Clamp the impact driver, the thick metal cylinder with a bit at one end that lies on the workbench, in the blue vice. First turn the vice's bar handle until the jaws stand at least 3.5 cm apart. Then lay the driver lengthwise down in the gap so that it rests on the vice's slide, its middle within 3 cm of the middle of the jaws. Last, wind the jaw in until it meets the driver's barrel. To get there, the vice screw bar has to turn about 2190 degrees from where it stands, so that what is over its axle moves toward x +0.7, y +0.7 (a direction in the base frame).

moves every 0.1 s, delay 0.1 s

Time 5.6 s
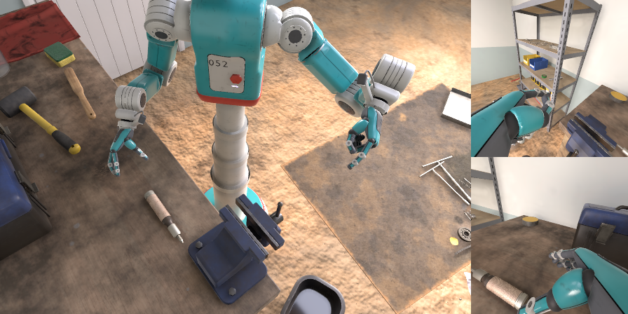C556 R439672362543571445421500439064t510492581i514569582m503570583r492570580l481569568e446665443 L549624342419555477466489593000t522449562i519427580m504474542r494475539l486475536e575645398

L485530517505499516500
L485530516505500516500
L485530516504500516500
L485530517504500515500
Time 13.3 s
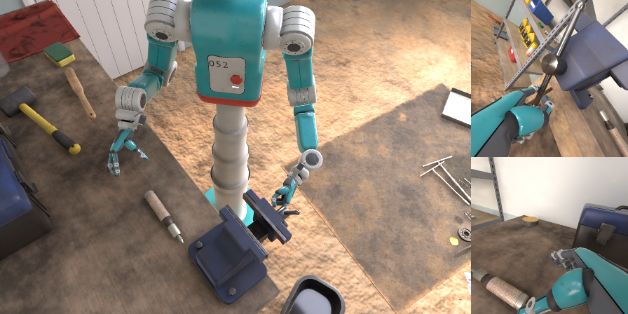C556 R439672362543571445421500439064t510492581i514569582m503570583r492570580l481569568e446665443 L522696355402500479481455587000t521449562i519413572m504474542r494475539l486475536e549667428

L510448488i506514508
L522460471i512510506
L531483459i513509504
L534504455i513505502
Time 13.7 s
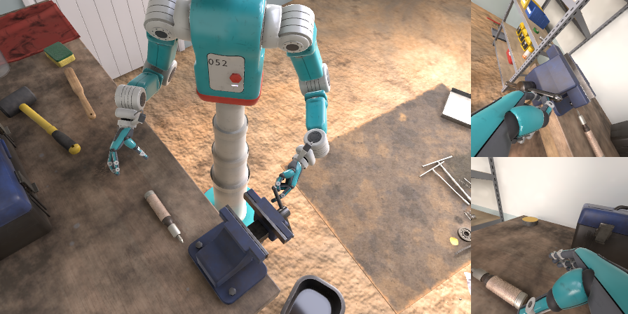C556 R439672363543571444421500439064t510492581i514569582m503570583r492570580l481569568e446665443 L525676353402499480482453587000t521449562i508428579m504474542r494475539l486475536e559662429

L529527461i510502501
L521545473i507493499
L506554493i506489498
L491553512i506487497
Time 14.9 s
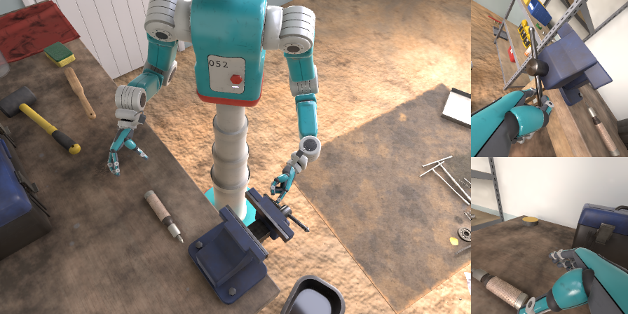C556 R439672362543571444421500439064t510492581i514569582m503570583r492570580l481569568e446665444 L522687359402500479482454587000t521448562i510414572m504474542r494475539l486475536e552664434

L529475462i511509505
L534496455i512507504
L532520459i511502501
L525535467i508497499
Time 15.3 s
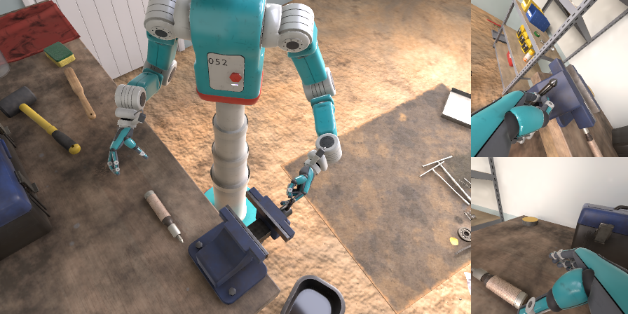C556 R439672363544571444421500438064t510492581i514569582m503570583r492570580l481569568e446665443 L532676347402499480482454587000t521448562i512438583m504474542r494475539l486475536e560663422

L514528481i507493498
L505513492i505490498
Li501492498
Li498492498
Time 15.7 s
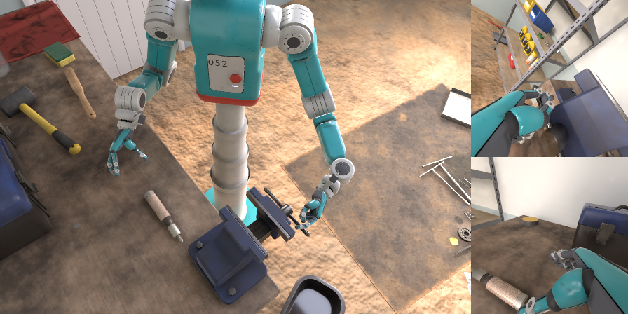C556 R439672362543571445421500439064t510492581i514569582m503570583r492570580l481569568e446665443 L538686337402499479482455587000t521449563i522436582m504474542r494475539l486475536e558663411

hold
Li498496499
L499500502
L499500503i499499500
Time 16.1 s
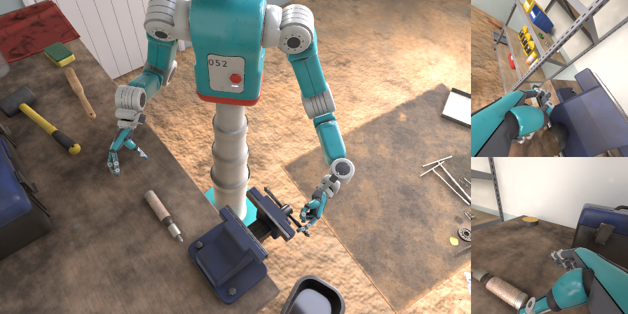C556 R439672362543571444421500439064t510492581i514569582m503570583r492570580l481569568e446665443 L538686338402499479482455587000t521449563i520428580m504474542r494475539l486475536e558663411

hold
Li498500500
hold
Li497500500
Rt500509501i500491501m500490500r500491500l500493504 L499508503
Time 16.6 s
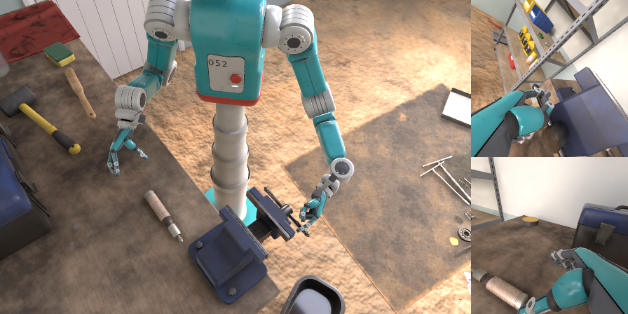C556 R439672362543571445421500439064t510492581i514569582m503570583r492570580l481569568e446665443 L538686338402499479482455587000t521449563i520427580m504474542r494475539l486475536e558664412

Rt500510502i500493501m500497500r500494500l500496502 L496529508
Rt500502500i500499500m500498500r500498500l500499501 L489543517
Rt500503500i500497500m500495500r500495500l500497501 L477540531i493501501
Rm500495500r500495500l500498501 L470523542i492502501
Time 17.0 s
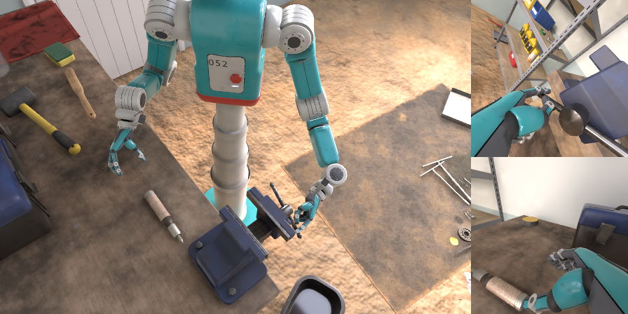C556 R439672362543571445421500439056t510499583i514564583m503566583r492565580l481565569e446665443 L535697342402499479482456588000t521449563i524424578m504474542r494475539l486475536e554665410

Ri500496500r500496500l501496502 L467499546i492503502
R500502501501500501500t500503500i500497500m500497500r500497500l500498501 L470477542i493506503e501495552
R504508495506500505500t500509500i500497500m500497500l500498501 L479457530i496509505
R508513489511500509500t502530495i500486499m500491499 L491446513i499512506
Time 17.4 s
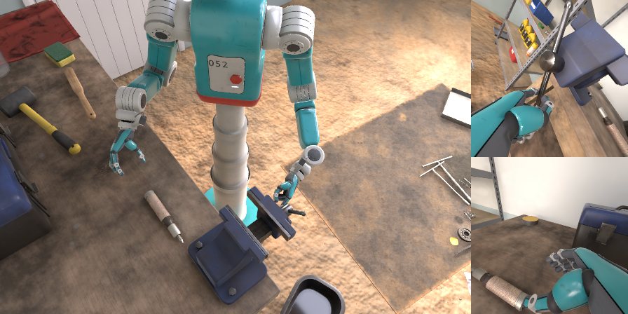C556 R439673361542573446421500439047t510502583i514559583m503560583r492559580l482561571e446665443 L524695359402500479481455587000t521448562i513417574m504474542r494475539l486475536e549666428

R510515487513500510500t500502500i500499500m500499500 L506445493i504514507
R511515486514500510500t500493500 L519455476i508512506
R511516485514500510500e497502474 L529474462i509508503
R511516485513500510500e494500475 L533489464i510504502
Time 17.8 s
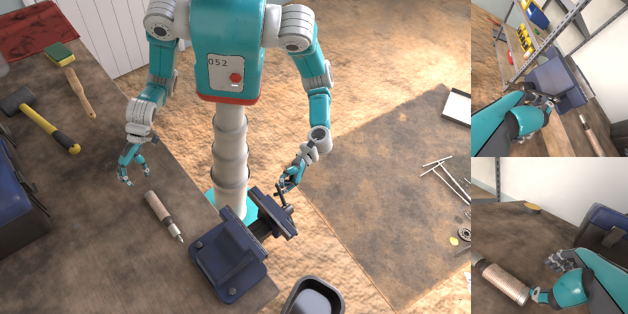C556 R444679356531587461421500438038t510509583i514556583m503557583r492558580l482560572e449668433 L527676355402499480482454587000t521448562i508434582m504474542r494475539l486475536e560661432

R510516486513500510500 L532496484i509498500
R511516486513500510500 L529500503i507495499
R511515487513500509500e502497473 L526504509i505495499
R509512491511500508500e498496476 L520504507i502493498
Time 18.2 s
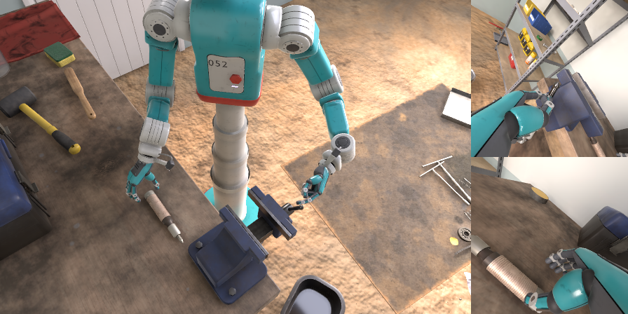C556 R448687350517596479421500438044t510504583i514558583m503558583r492558580l482560572e449668422 L540675349402499479482454587000t521448562i518437582m504474542r494475539l486475536e564660425

R503507496506500505500 L510502503i501492498
Li499494498
hold
hold
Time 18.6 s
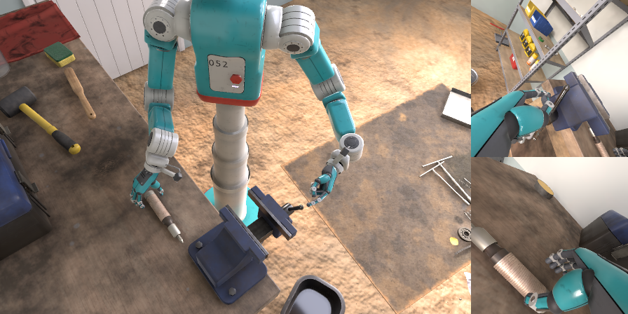C556 R449689348510599486421500438044t510504583i514558583m503558583r492558580l482560572e449667416 L544676350402499479482455587000t521448562i519428580m504474542r494475539l486475536e565660425

hold
R500499501
L499500500
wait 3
R499514501
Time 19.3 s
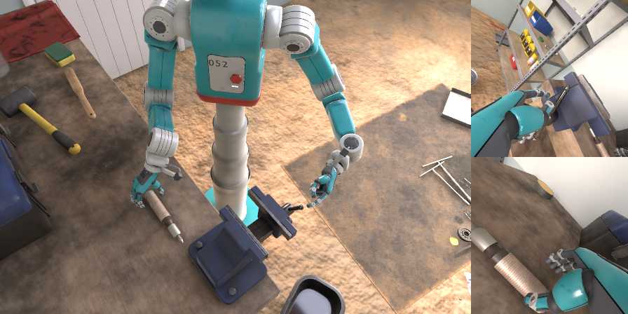C556 R450689348511598486421500438044t510504583i514558583m503558583r492558580l482560572e449667416 L544676350402499479482455587000t521448562i519427580m504474542r494475539l486475536e565660425

R499528501
R500527501
R500518502
R499509502
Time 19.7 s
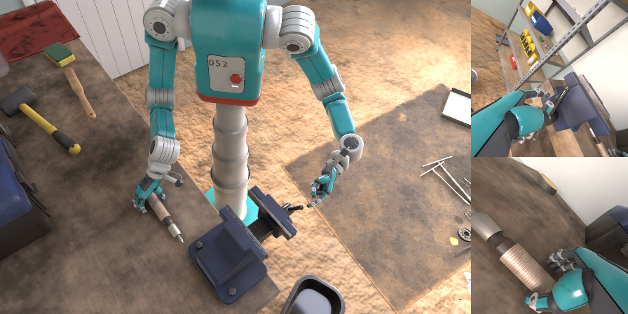C556 R450698348511598486421500438044t510504583i514558583m503558583r492558580l482560572e450667418 L544676350402499479482455587000t521448562i519427580m504474542r494475539l486475536e565660425

hold
Rt500507500i500497500m500498501
Rt500517498i500491499m500495500
R499504501t502529493i500486498m500491499r499494500l500496500
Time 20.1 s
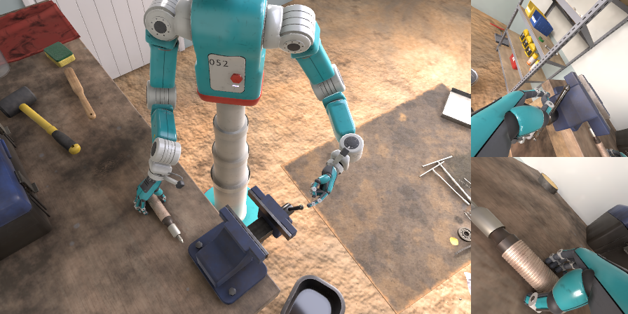C556 R450699348510598486421499438044t510504582i514557583m503558582r492558580l482560572e450667418 L544676350402499479482455587000t521448562i519427580m504474542r494475539l486475536e565660425

R499503501t504542482i499478495m500485498r499492500l500493500
R499502501t505541474i499478492m500483497r499490500l500491500
Rt506532477i499474489m500486497r499488500l500496501
R501501502t505529478i501470485m500485496r500482500l500494501
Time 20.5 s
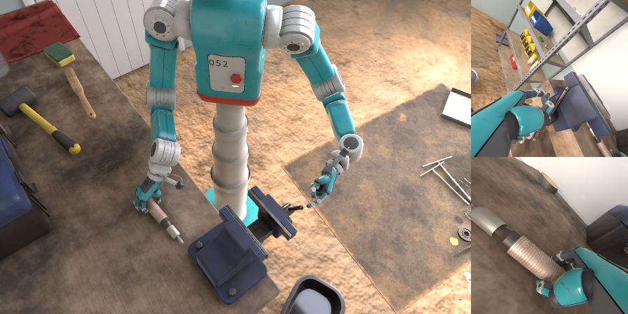C556 R449699348510599486421499438013t511525579i512548582m503547581r492557579l482554572e450667418 L544676350402499479482455587000t521448562i519427580m504474542r494475539l486475536e565660425

Rt505525481m500489497r500480499l500496500
Rt503521484i500479490m500491498r500479498l500500499
Rt503519487i499480490r500487499l501499500
Rt503520486i499478489m500495499r500492499l501496500
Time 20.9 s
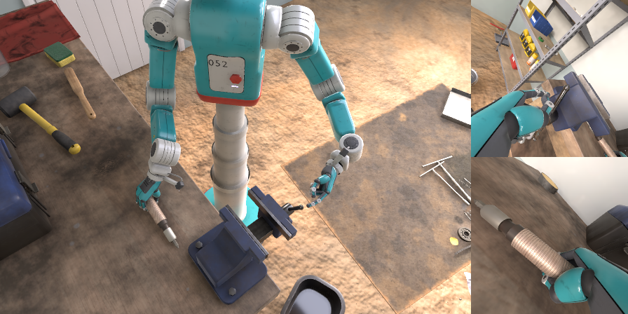C556 R449699348510599486421499438000t512534575i514538579m503533578r492540579l482549572e450667418 L544676350402499479482455587000t521448562i519427580m504474542r494475539l486475536e565660425

Rt504522484i499478487r500500501
Rt504524482i499478487m500496498
Rt505525480i499478487m500496498l500497499
Rl500497499
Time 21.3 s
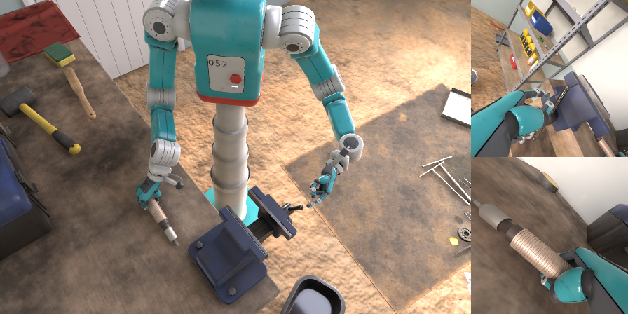C556 R449699348510599487421500438000t511532577i514537580m503530578r492535578l482546572e450667418 L544676350402499479482455587000t521448562i519427580m504474542r494475539l486475536e565660425

hold
hold
hold
R501495499494500495500
R502490498488500491500t503523484i499479488l499499500
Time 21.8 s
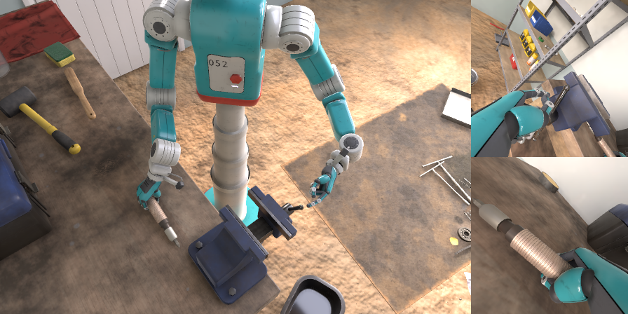C556 R450699348511598486421500438000t511532577i514537580m503529578r492536578l482543571e450667418 L544676350402499479482455587000t521448562i519427580m504474542r494475539l486475536e565660425

R502487498485500489500t504523483i499478487r500499500l500499500
R501485499485500489500t504525481i499477486m501497497r500498499l500498500
R500481500485500489500t505526480m501496497
R501475502486500490500i499477486r500498499
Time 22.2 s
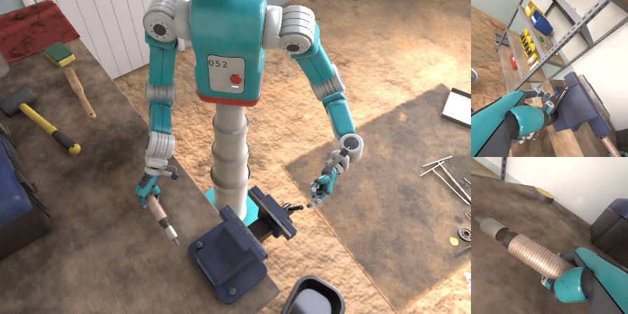C556 R451694347526591467421500438000t510532577i514537580m503529577r492536579l482542571e449668423 L544676350402499479482455587000t521448562i519427580m504474542r494475539l486475536e565660425

R509468508489500492500e498500512
R519465516492500494500e504501512
R528467523e506501511
R533471527500500500500e505501508
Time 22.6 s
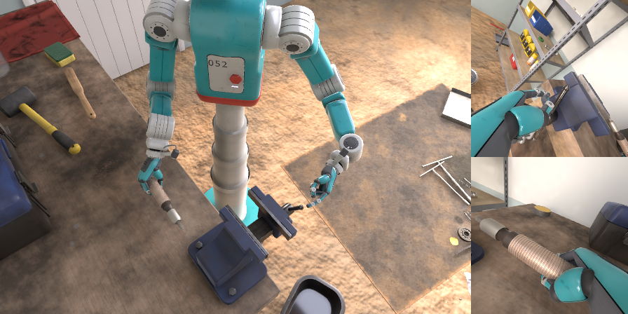C556 R457681350536582455421500438000t510532578i514537580m503528577r492535578l482541571e449668428 L544676350402499479482455587000t521448562i519427580m504474542r494475539l486475536e565660425

R536474529e504500503
R533476527501500501500e505501499
R520485518e503501497
R507494507
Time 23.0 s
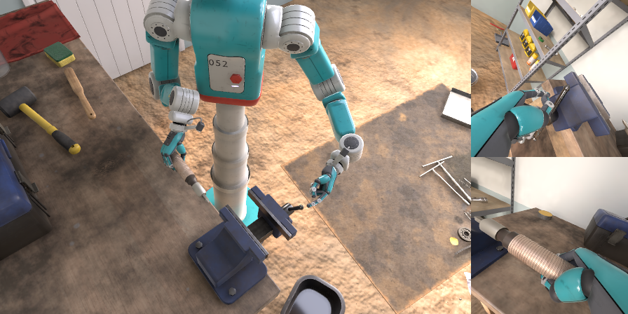C556 R470671362534583456421500438000t510532578i514537580m503528577r492535578l482541571e451668430 L544676350402499479482455587000t521448562i519427580m504474542r494475539l486475536e565660425

Rm500496497l500499500
hold
R503499501501500499500
R520499500504499495500e507501485
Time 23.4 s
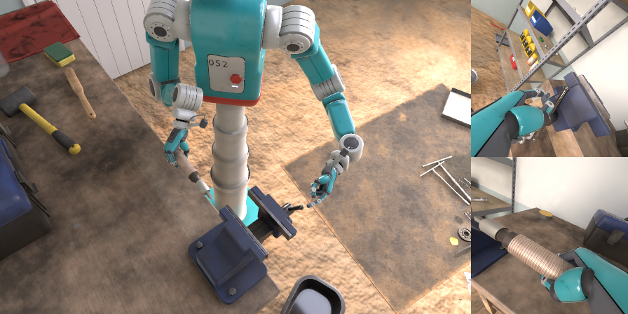C556 R471671362534583456421500438000t510532578i514537580m503527576r492535578l482540571e451669430 L544676350402499479482455587000t521448562i519427580m504474542r494475539l486475536e565660425

R538499498508498491500e520501476
R545501495510498490500e531500476
R545505492510499489500e529498476
R537511485509499490500e516496474
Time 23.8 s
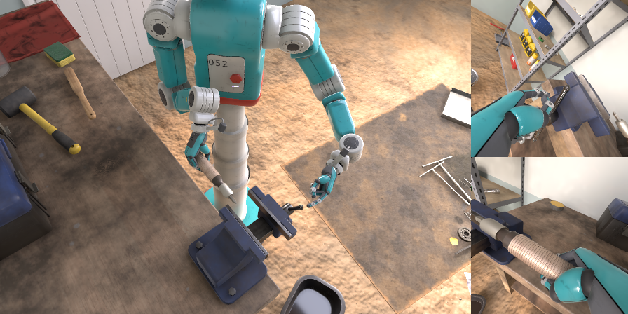C556 R487672361545583467424517438000t510532578i514537580m503527576r492535578l482540571e459669422 L544676350402499479482455587000t521448562i519427580m504474542r494475539l486475536e565660425

R528515479507499490500e506494472
R522518475506500490500e502492472 L498499501
R520519474506500491500e501490472
R519517475505500493500i499476485m500496497r501499500l500499500e501489472
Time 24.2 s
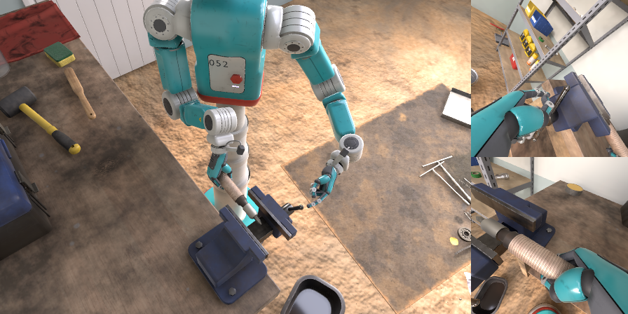C556 R499678353555580476427532440000t510532578i514537580m503527576r492535578l482540571e464666411 L544676350402499479482455587000t521448562i519427580m504474542r494475539l486475536e565660425

R517515477503500495500e502488473
R515512479e503487476
R514508481e506486478
R512504483e507485479
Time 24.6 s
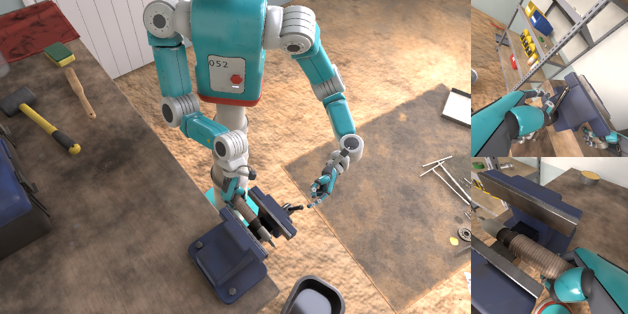C556 R509685342560578481430540442000t510532578i514537581m503527576r493534578l482539571e465661401 L544676350402499479482455587000t521448562i519427580m504474542r494475539l486475536e565660425

R511501485e508485481
R508500489e507487486
R504501493e504491491
hold
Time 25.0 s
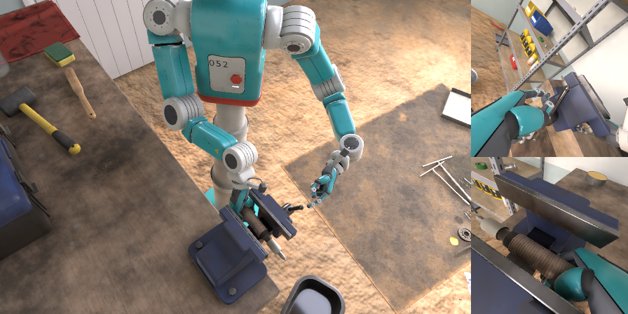C556 R513687336560577481430540442000t510532578i514537581m503527576r493534578l482539571e469656393 L544676350402499479482455587000t521448562i519427580m504474542r494475539l486475536e565660425

hold
hold
hold
R502501501t504521486i499481489m500498498r500499499l500499500
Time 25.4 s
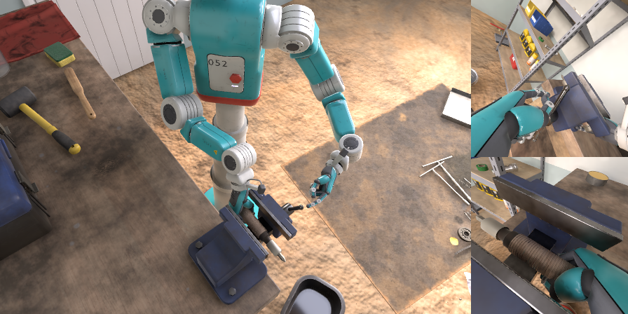C556 R513687335561577481430541441000t510532578i514537581m503527576r493534578l482539571e468655392 L544676350402499479482455587000t521448562i519427580m504474542r494475539l486475536e565660425

Rt501508496i500493497m500499499r500499500l500499500
Rt500499500i500501500m500501500r500501500l500501500
Rt499497500i500503500m500503500r500504501l500504500
Rt499496500i500505501m500505501r500506500l500506500
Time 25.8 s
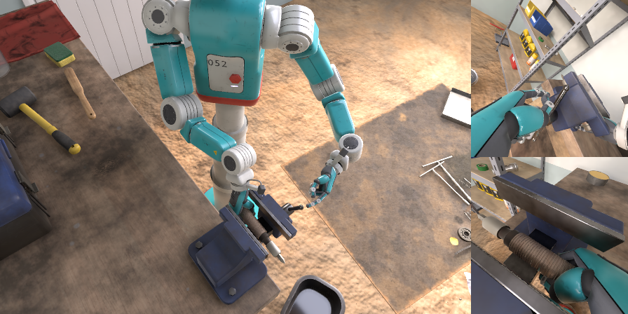C556 R513687335561577481430541441000t511530578i514538581m503527576r493534578l482539571e469655392 L544676350402499479482455587000t521448562i519427580m504474542r494475539l486475536e565660425

Rt499488503i500510502m500513504r500510501l499508501
R502500501500501501500t498484504i500512502m500513505r499510501l500507501
Rt499487503i500513501m500514505r499508502
Ri500512501m499509503
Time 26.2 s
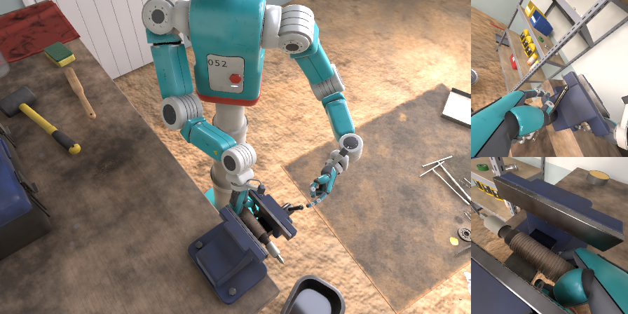C556 R513687335562576481430541441014t510518581i513545582m503540580r492545579l481548572e469655392 L544676350402499479482455587000t521448562i519427580m504474542r494475539l486475536e565660425

Rt500496501i501511501
Rt500495501m500503501r500501500l500501500
hold
Rt500494501i502504500
Rt500493501i502503500m500501500
Ri502502500
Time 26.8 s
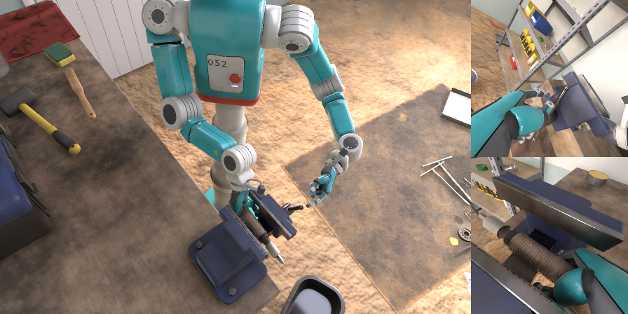C556 R513687335561577480430541442025t510516582i513554583m503548583r492548580l482550572e469655392 L544676350402499479482455587000t521448562i519427580m504474542r494475539l486475536e565660425

R502500502t501493500i502501500
R502499502t501493500i502500500e498498497
R500498504t501492500e494498497
R498498507i503499500e492500499
R494499512t500496500i501496500e487503501
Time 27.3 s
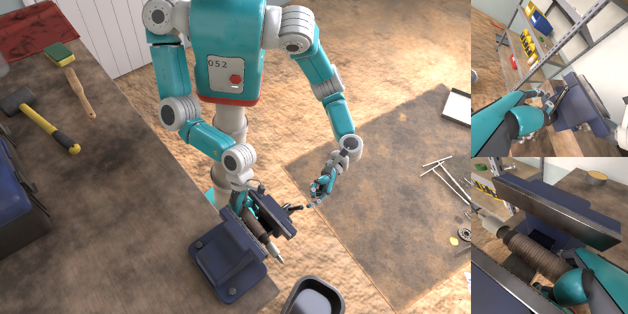C556 R513687335561577480430541442025t511516582i514554583m503548583r492548580l482550572e467655392 L544676350402499479482455587000t521448562i519427580m504474542r494475539l486475536e565660425

R491499516t498497500i500495500e484504502
R493498513i499495500e489502501
hold
hold
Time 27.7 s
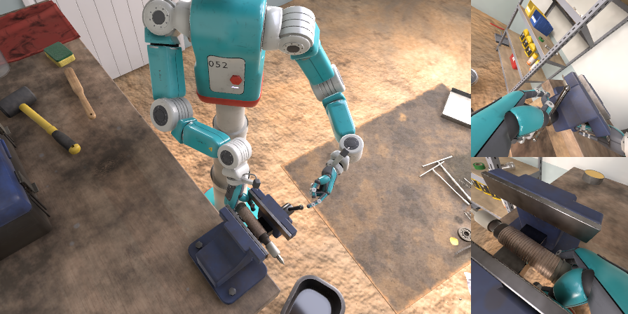C556 R510687339561577480430541442022t511516582i514549583m503548583r492548580l482550572e462656392 L544676350402499479482455587000t521448562i519427580m504474542r494475539l486475536e565660426

Rt499496500
R498499505
R491498514t499495500
R483496523
R475494526497500501500
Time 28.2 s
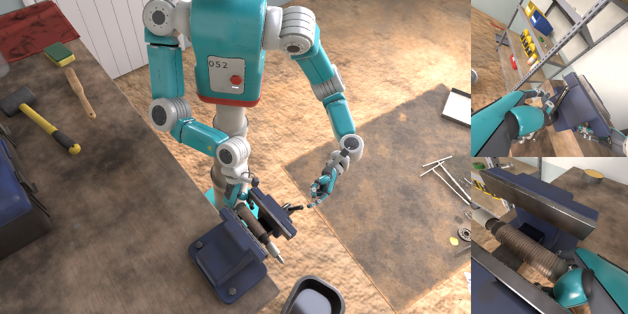C556 R509687341561577481430541442024t510515582i514548583m503548583r492548580l482550572e460657393 L544676350402499479482455587000t521448562i519427580m504474542r494475539l486475536e565660426

R469492521493501502500t500501500
R466489514489502503500
R465487508486502504500e468499514 L498500499
R464486505485503504500e468496514 L493501493
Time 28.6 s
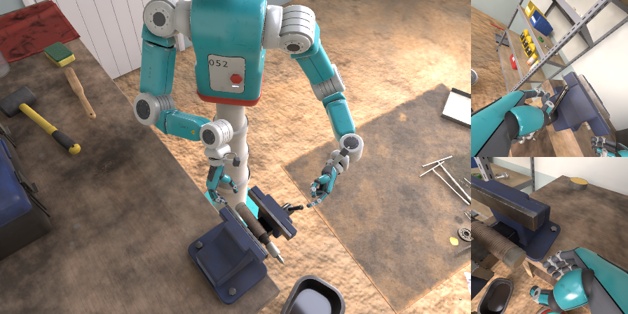C556 R497683349559576473428534439025t510513582i514548583m503548583r492548580l482550572e447660401 L544676350402499479482455587000t521448562i519427580m504474542r494475539l486475536e565660425

R464486505485503504500e469494516 L487502485
R464486505484502504500 L484503481
R467487504485502504500 L485504482
R479492503491502503500 L491502489
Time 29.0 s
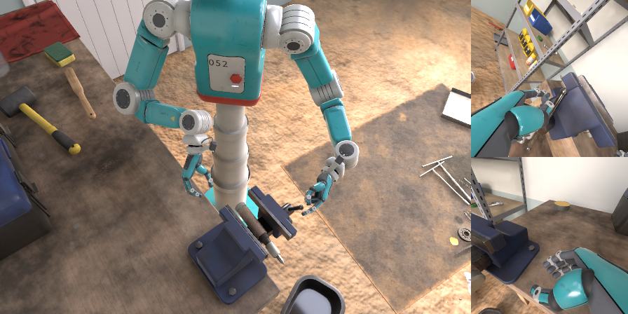C556 R482677350553571454424515436025t510514582i514548583m503548583r492548580l482550572e434658408 L540677344402499479482455587000t521448562i519427580m504474542r494475539l486475536e563661420

hold
R499499501499500500500
hold
L499499501
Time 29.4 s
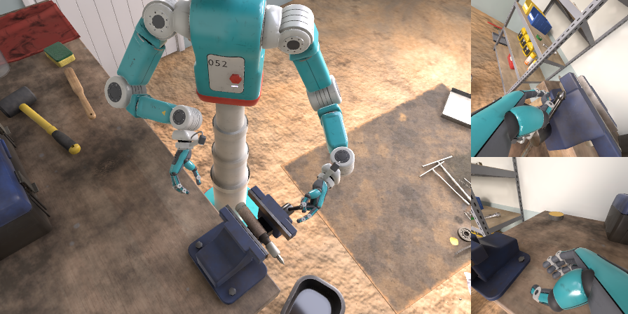C556 R476675350551568447423508436025t510514582i514548583m503548583r492548580l482550572e430657411 L538678341402499479482455587000t521448562i519427580m504474542r494475539l486475536e562662417

L497498504
L486489518
L475482533
L468493542
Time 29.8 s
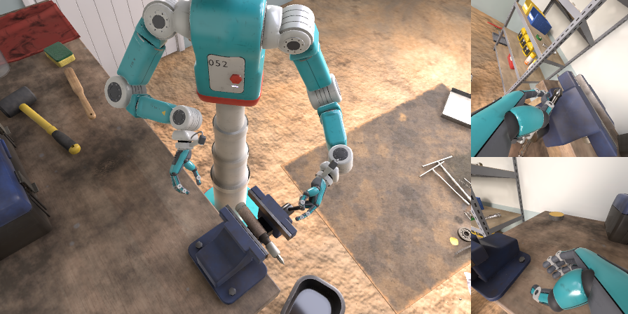C556 R476675350551568447423508436025t510514582i514548583m503548583r492548580l482550572e430657411 L536677344402499479482455587000t521448561i519427580m504474542r494475539l486475536e562661420

L466513543i500507504
L472534534i496509505
L482549520i493508506
R500500500 L498555499i489508505
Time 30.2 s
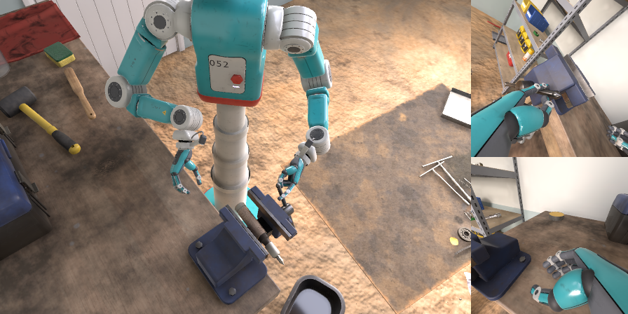C556 R477675350551568447423508436025t510514582i514548583m503548583r492548580l482550572e429657411 L524680358402499479481456588000t521448562i530422576m504474542r494475539l486475536e557662434

L512552481i488505503
L524536465i488502501
L530516456i490498500
L531489456i494493499
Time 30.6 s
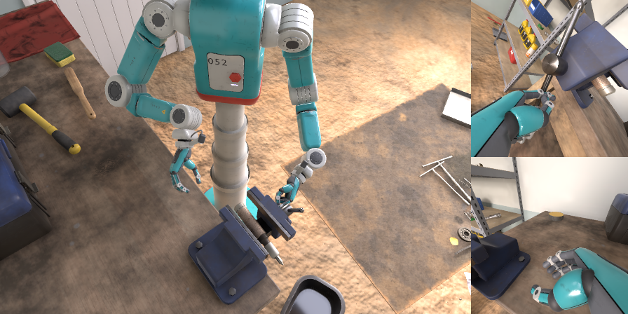C556 R476675351551568447423508436025t510514582i514548583m503548583r492548580l482550572e430657410 L527699353402499479482456588000t521449562i521441583m504474542r494475539l486475536e550667422

L528468462i496490498
L517452477i499488497
R500500501 L503445495i502487496
L487449516i505490498
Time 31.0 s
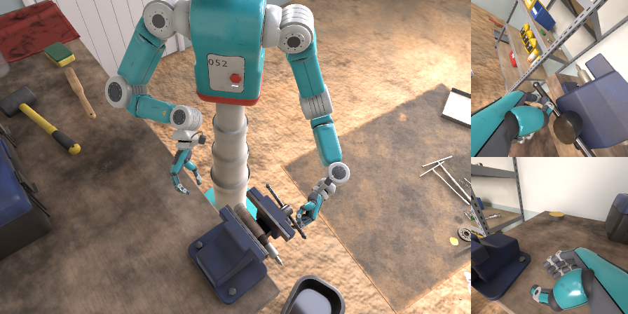C556 R477675350551568447423508436025t510514582i514548583m503548583r492548580l482550572e430657410 L538690339402500479482454587000t521449563i509437582m504474542r494475539l486475536e558664411

L475460532i508493498
L467481541i509498500
L463502544i508505503
L468526537i502509506
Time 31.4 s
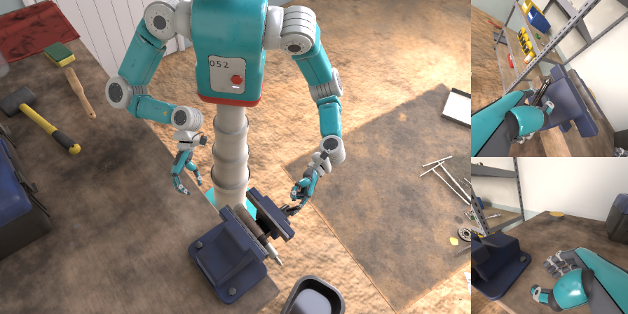C556 R477675350551568447423508436025t510514582i514548583m503548583r492548580l482550572e430657411 L530675349402500479481454587000t521449563i516414572m504474542r494475539l486475536e563661426

L477545525i497514509
L491555506i491511508
L505555488i486507506
L519542470i485503503
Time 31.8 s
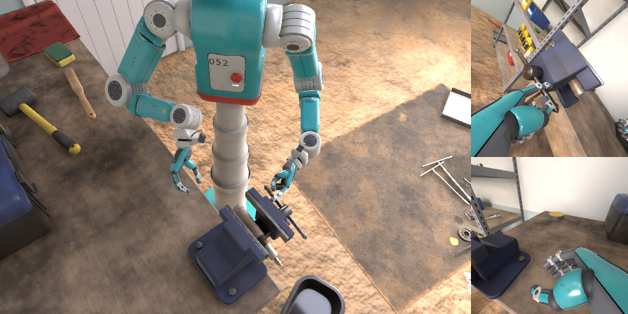C556 R476675351551568447423508436025t510514582i514548583m503548583r492548580l482550572e430657411 L522689359402500478481457588000t521449563i533428578m504474542r494475539l486475536e552664432

L527524458i486500502
L531498455i491497500
L530475458i494494499
L521457471i497490498
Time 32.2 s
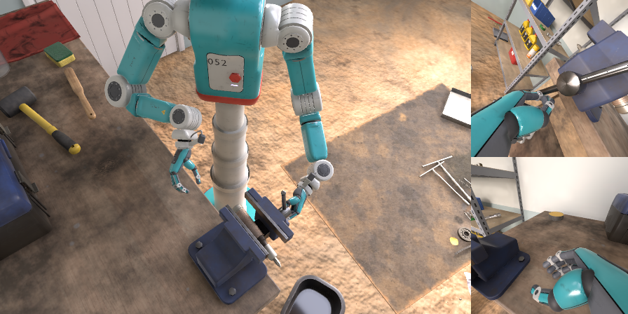C556 R476675350551568447423508436025t510514582i514548583m503548583r492548580l482550572e430657411 L531699345402500479482455588000t521449563i515442584m504474542r494475539l486475536e552666413

L508446487i499489498
R500499502 L492447509i503487497
L479455527i506491498e522490534
L468474540i507496499
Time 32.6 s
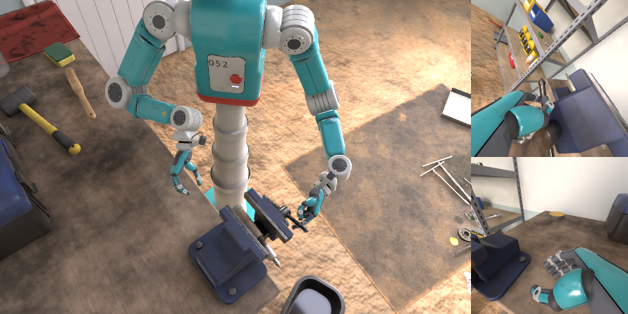C556 R477675350551568447423508436025t510514582i514548583m503548583r492548580l482550572e430657411 L536681339402500479481454587000t521449563i508427580m504474542r494475539l486475536e561662415

L463494545i508501501
L466518540i504508505
L473539530i500515509
L486552512i496515509
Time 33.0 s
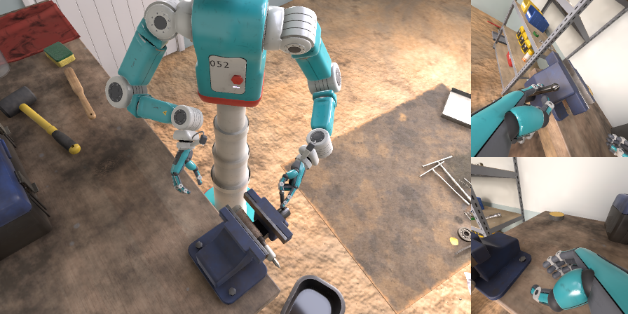C556 R477675350551568447423508436025t510514582i514548583m503548583r492548580l482550572e429657411 L524677355402499478481456587000t521449563i526414571m504474542r494475539l486475536e562661431

L500556494i486511508
L514547474i485505504
L524531461i486500502
L530506455i490495499
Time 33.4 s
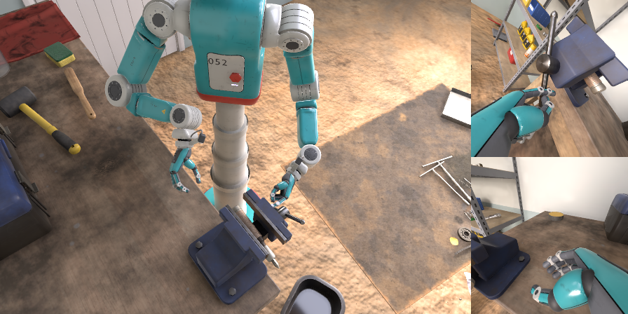C556 R476675351551568447423508436025t510514582i514548583m503548583r492548580l482550572e430657411 L523697354402500479481456588000t521449563i525437583m504474542r494475539l486475536e551667424

L531483457i495492498
L524462467i497489497
L513448481i500488497
L497445502i503487497
